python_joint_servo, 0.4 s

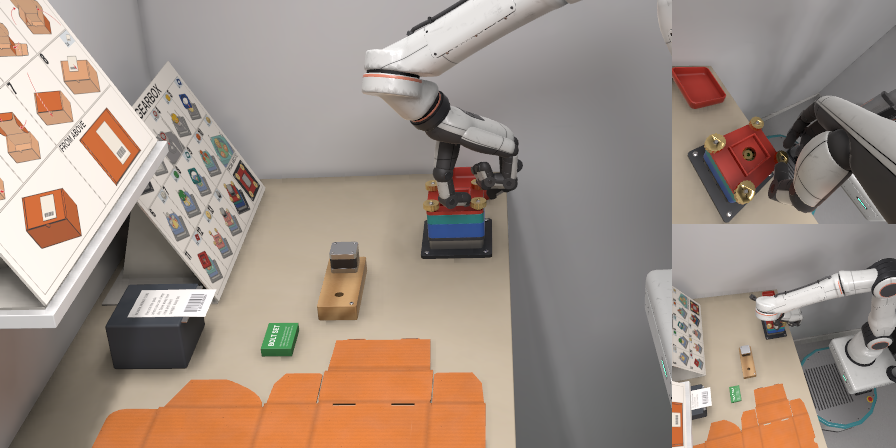R joints 14 16 105 -59 110 111, 433 -205 885, -3 -1 -100, -90 -43 3, 14, tips 24 41 154, 25 91 157, 9 62 103, -14 58 90, -30 56 82. Torso joints 405. Base. Camera 423 1434 1677, 13 -89 -44, -99 -11 -9
arm.servo_j([0.249, 0.285, 1.838, -1.031, 1.916, 1.941])
arm.gripper.move(0.014)
arm.move_thumb(0.024, 0.041, 0.154)
arm.move_index(0.025, 0.091, 0.157)
arm.move_middle(0.009, 0.062, 0.103)
arm.move_ring(-0.014, 0.058, 0.090)
arm.move_little(-0.030, 0.056, 0.082)
torso.move(0.405)
base.move(0.000, 0.000, 0.000)

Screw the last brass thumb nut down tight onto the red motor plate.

arm.servo_j([0.164, -0.021, 2.221, -1.150, 1.327, 1.661])
arm.move_index(0.025, 0.091, 0.156)
arm.move_middle(0.009, 0.062, 0.106)
arm.move_ring(-0.014, 0.057, 0.094)
arm.move_little(-0.030, 0.056, 0.085)
